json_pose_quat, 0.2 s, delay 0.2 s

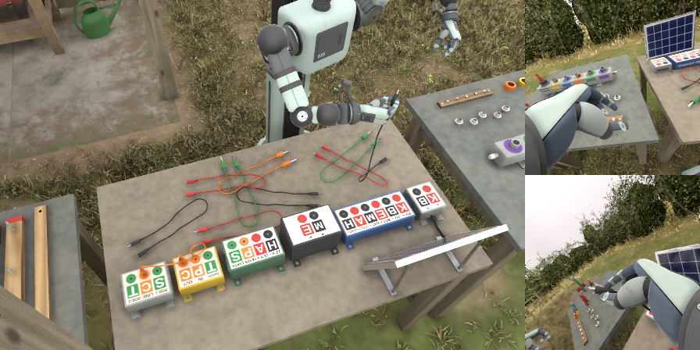R 541 -113 410, -19 98 -6, 98 19 0, 1, tips 10 29 105, 15 48 106, 5 37 53, -9 36 47. L 346 375 252, 6 -54 -84, -99 -12 0, 14, tips 13 -20 104, 13 -58 105, 6 -37 62, -9 -34 55. Base. Camera 1060 -895 1238, -49 31 -81, 54 84 0
{"right": {"position": [0.541, -0.113, 0.410], "rotation": [0.529, -0.462, -0.563, -0.435], "gripper": 0.001, "thumb": [0.010, 0.029, 0.105], "index": [0.015, 0.048, 0.106], "middle": [0.005, 0.037, 0.053], "ring": [-0.009, 0.036, 0.047]}, "left": {"position": [0.346, 0.375, 0.252], "rotation": [0.189, 0.719, -0.634, 0.211], "gripper": 0.014, "thumb": [0.013, -0.020, 0.104], "index": [0.013, -0.058, 0.105], "middle": [0.006, -0.037, 0.062], "ring": [-0.009, -0.034, 0.055]}, "base": [0.000, 0.000, 0.000]}

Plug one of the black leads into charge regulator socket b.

{"right": {"position": [0.536, -0.131, 0.507], "rotation": [0.581, -0.420, -0.526, -0.458], "gripper": 0.000, "thumb": [0.014, 0.045, 0.099], "index": [0.016, 0.035, 0.100]}, "left": {"thumb": [0.013, -0.021, 0.104], "middle": [0.005, -0.037, 0.062]}}
